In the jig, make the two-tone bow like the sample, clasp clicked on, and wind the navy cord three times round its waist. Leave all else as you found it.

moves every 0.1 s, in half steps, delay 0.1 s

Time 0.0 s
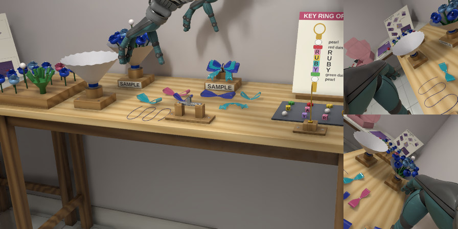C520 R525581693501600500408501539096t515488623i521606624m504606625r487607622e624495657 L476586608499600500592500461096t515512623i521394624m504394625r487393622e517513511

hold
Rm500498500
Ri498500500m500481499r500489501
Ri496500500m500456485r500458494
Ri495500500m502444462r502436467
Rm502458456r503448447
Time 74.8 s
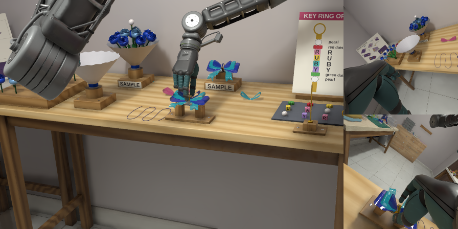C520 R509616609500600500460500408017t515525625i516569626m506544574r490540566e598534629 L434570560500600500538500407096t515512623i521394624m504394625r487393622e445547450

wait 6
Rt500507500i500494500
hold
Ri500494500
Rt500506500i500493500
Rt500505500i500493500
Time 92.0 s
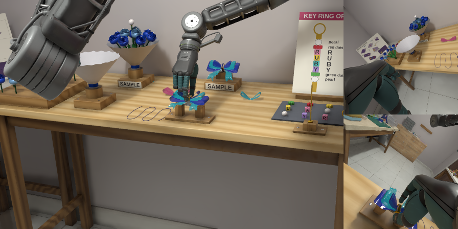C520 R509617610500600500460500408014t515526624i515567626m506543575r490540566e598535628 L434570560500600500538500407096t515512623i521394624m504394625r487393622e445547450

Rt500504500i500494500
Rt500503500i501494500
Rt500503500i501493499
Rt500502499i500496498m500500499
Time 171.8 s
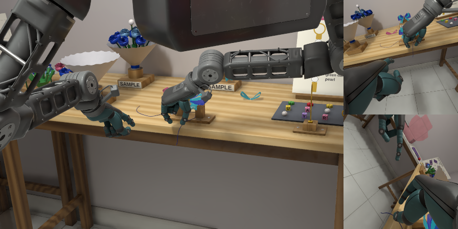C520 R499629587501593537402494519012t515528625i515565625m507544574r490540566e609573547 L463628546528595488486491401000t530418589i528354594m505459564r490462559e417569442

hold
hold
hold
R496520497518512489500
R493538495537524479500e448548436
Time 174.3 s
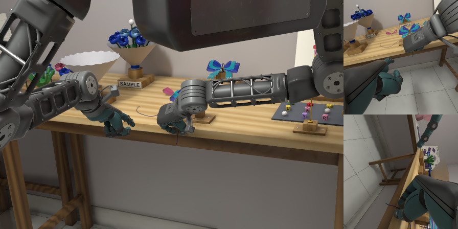C520 R499638589526575561408501539004t515534625i516561625m507544574r490540566e596583534 L463628546528595488486491401000t530418589i528354594m505459564r490462559e417569442

Rt499505500i500495500
Rt500506500i501495500
Ri501495500
Rt500506500i501495500
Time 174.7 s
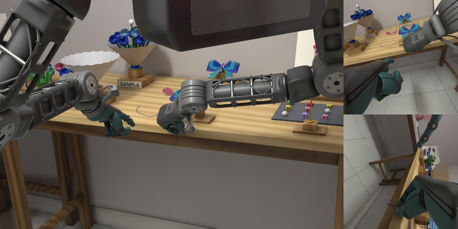C520 R499638589526575561408501539000t515540625i516556626m507544574r490540566e596583534 L463628546528595488486491401000t530418589i528354594m505459564r490462559e417569442

Rt500506499i501494499
Ri501493498
Rt500507498i500495498
Rt501509498i501493498m500499498r500500498
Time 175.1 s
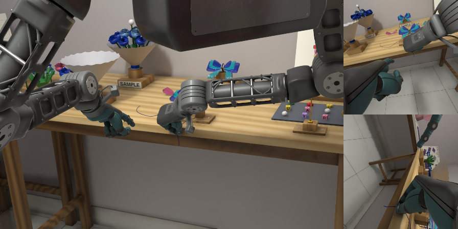C520 R499638589526575561408501539000t515543625i517553626m507544574r490540566e596583534 L463628546528595488486491401000t530418589i528354594m505459564r490462559e417569442

Rm500500497r500500497
Rm500500497
Rm500500497r500501497
Rm500500497
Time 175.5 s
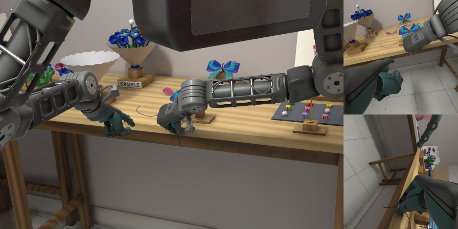C520 R499638589526575561408501539000t515544625i517553626m507545571r490541562e596583534 L463628546528595488486491401000t530418589i528354594m505459564r490462559e417569442

hold
R499498496m500499498
R493488484r500500499
R492474478495496503500
R499454484480486510500
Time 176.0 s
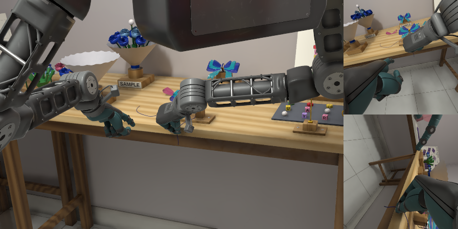C520 R498637587526575560408501538000t515544625i517553626m506544569r490541561e596583533 L463628546528595488486491401000t530418589i528354594m505459564r490462559e417569442

R509438496466478518500
R512430502461472523500
R508440502463474521500
R502464498477486514500
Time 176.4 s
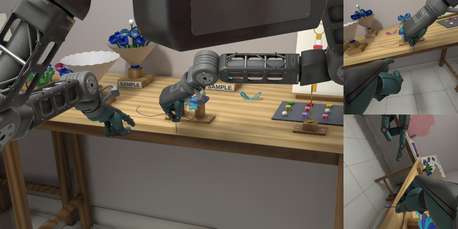C520 R499625585506590544403496523000t515544625i517553626m506544569r490541560e606577541 L463628546528595488486491401000t530418589i528354594m505459564r490462559e417569442

hold
hold
hold
R502500502
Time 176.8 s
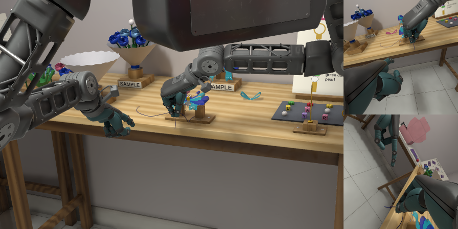C520 R498622585501593537402493520000t515544625i517553626m506544569r490541560e610573546 L463628546528595488486491401000t530418589i528354594m505459564r490462559e417569442

hold
R502500502
hold
hold
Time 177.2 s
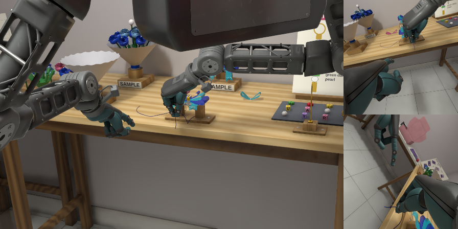C520 R499622585501593537402493520000t515544625i517553626m506544569r490541560e610573546 L463628546528595488486491401000t530418589i528354594m505459564r490462559e417569442

R500500500500498500500
hold
hold
hold
R495472495478500510500
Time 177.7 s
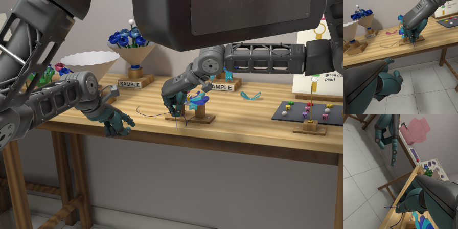C520 R499622585501593537402493519000t515544625i517553626m506544569r490541560e611573546 L463628546528595488486491401000t530418589i528354594m505459564r490462559e417569442

R489444492455500520500
R487432493446500524500
R487434491444500523500
R488436489444500523500
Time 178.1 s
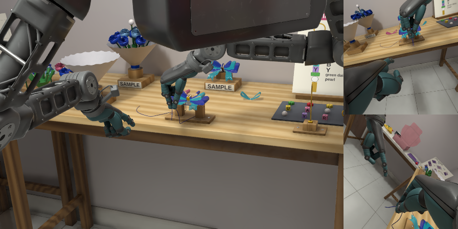C520 R497613583490599513403488522000t515544625i517553626m506544569r490541560e613568552 L463628546528595488486491401000t530418589i528354594m505459564r490462559e417569442

R487436491444500523500
R487436493444500523500
R490438498447500522500
R496434511460500516500
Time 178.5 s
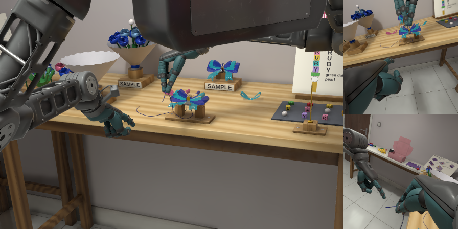C520 R493599580474593473406481528000t515544626i517553626m506544569r490541560e614564558 L463628546528595488486491401000t530418589i528354594m505459564r490462559e417569442

R503428527475500511500
R507422544
R511420555
R516424562
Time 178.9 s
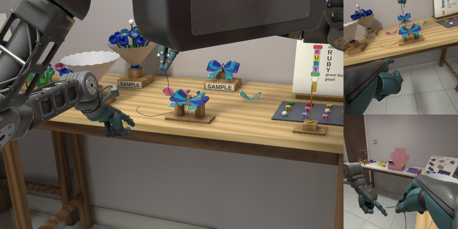C520 R493583584466583456408479532000t515544626i517553626m506544569r490541560e613561562 L463628546528595488486491401000t530418589i528354594m505459564r490462559e417569442

R519432567
R526448575
R531462582
R537474589
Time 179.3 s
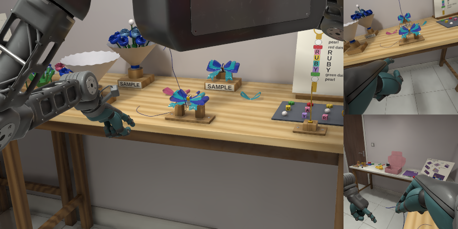C520 R497569599466583456408479532000t515544626i517553626m506544569r490541560e611555569 L463628546528595488486491401000t530418589i528354594m505459564r490462559e417569442

R536482585
R524490554
R508498520
hold
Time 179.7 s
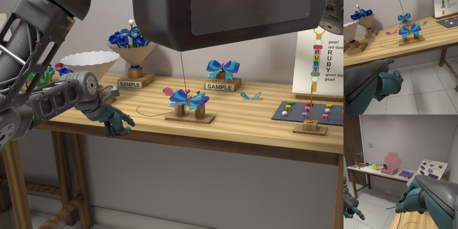C520 R504564615465582455408479532000t515544626i517553626m506544569r490541560e609552573 L463628546528595488486491401000t530418589i528354594m505459564r490462559e417569442

hold
hold
hold
R498500498
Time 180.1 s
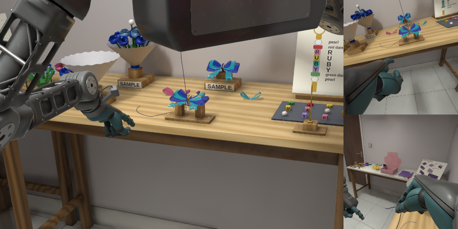C520 R504565615465583456408479532000t515544626i517553626m506544569r490541560e609552573 L463628546528595488486491401000t530418589i528354594m505459564r490462559e417569442

hold
hold
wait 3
R500494500
R500488502
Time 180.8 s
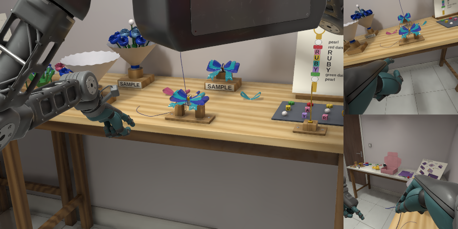C520 R504565615466583456408479532000t515544626i517553626m506544569r490541560e609552573 L463628546528595488486491401000t530418589i528354594m505459564r490462559e417569442

R500490502
hold
hold
hold
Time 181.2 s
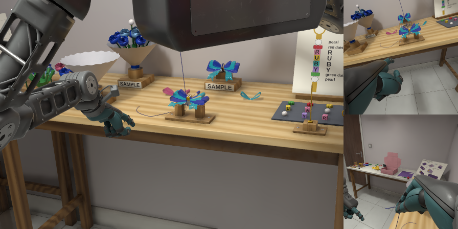C520 R504563615466583456408479532000t515544626i517553626m506544569r490541560e609552574 L463628546528595488486491401000t530418589i528354594m505459564r490462559e417569442

hold
R500494502
R498488502
hold
R500496500
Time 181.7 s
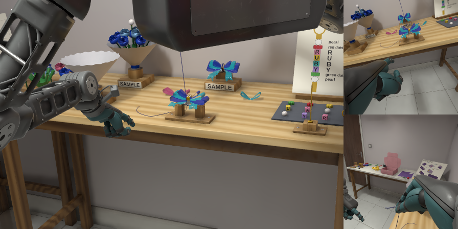C520 R504562615466583456408479532000t515544626i517553626m506544569r490541560e608551574 L463628546528595488486491401000t530418589i528354594m505459564r490462559e417569442

hold
hold
hold
R516516540
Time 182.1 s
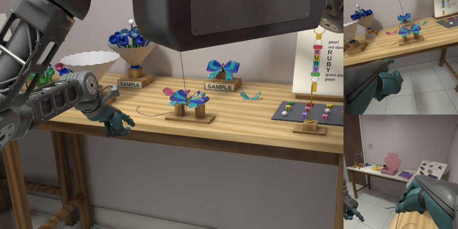C520 R504561615466583456408479532000t515544626i517553626m506544569r490541560e608551574 L463628546528595488486491401000t530418589i528354594m505459564r490462559e417569442

R533532578
R540540594
R539544591502500498500
R536554583509504494500
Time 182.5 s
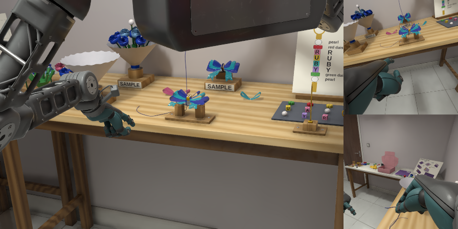C520 R511568631465583455408479532000t515544626i517553626m506544569r490541560e604551577 L463628546528595488486491401000t530418589i528354594m505459564r490462559e417569442

R532562574519508487500
R526570564526510483500
R516576554526510483500
R497584536519506487500
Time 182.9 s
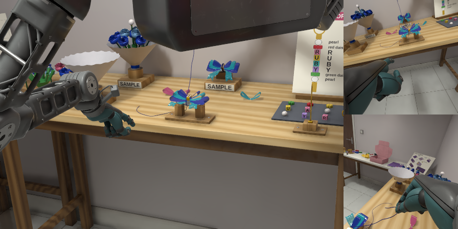C520 R517582647471591469408483534000t515544626i517553626m506544569r490541560e600550579 L463628546528595488486491401000t530418589i528354594m505459564r490462559e417569442

R480588518511504494500 L506502501502500500500
R461590500 L540512514507500497500
R453592489 L578524526514500493500
R460592484 L600530532518500491500
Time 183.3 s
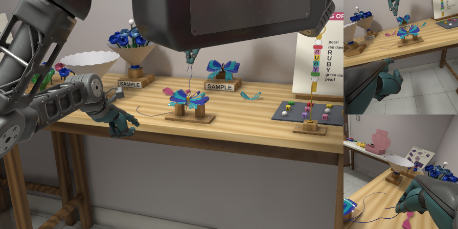C520 R511601650474593476408484535000t515544626i517553626m506544569r490541560e593554579 L469630548529595491486495401000t530418589i528354594m505459564r490462559e419571443

R478584479 L597532534518498491500
R517570469500500500500e515522478 L582526541514498493500
R553554460495498503500e546520473 L566522548509500496500
R573540451477490514500 L550516555
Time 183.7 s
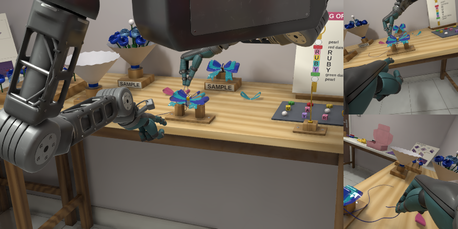C520 R511618644474593475408484535000t515544626i517553626m506544569r490541560e588559575 L488636556535594502487507401000t530418589i528354594m505459564r490462559e433580447

R562524445461486523500 L537514558
R522510441470490518500 L527512560
R488506440488494508500 L523510556
R484504458498498502500 L516506532
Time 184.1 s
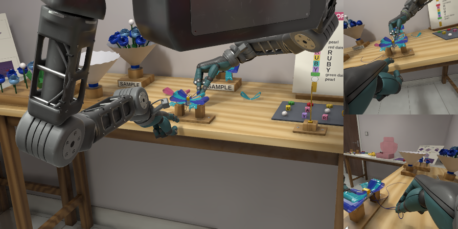C520 R519622632466583456408479532000t515544626i517553626m506544569r490541560e593562571 L496639569535594503486508401000t530418589i528354594m505459564r490462559e441583459

L506502511
hold
hold
hold
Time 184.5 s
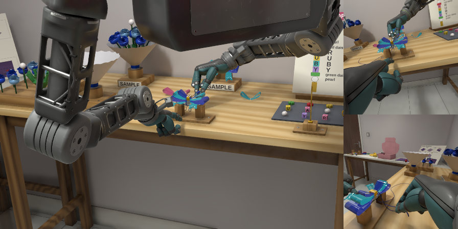C520 R518623628466583456408479532000t515544626i517553626m506544569r490541560e595564568 L497639572535594503486508401000t530418589i528354594m505459564r490462559e444584463

hold
hold
hold
hold
